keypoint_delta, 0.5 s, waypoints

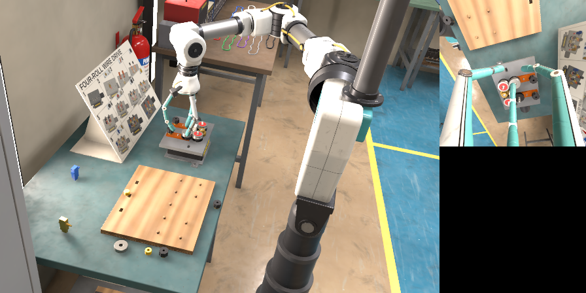R -28 774 1195, 0 100 0, -58 0 82, 46, tips 0 -30 200, 25 15 200, -26 15 200. Camera 918, 7 57 82, 99 -12 0

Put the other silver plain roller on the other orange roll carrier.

R437520300479500484524500514t500500500i500500500m500500500
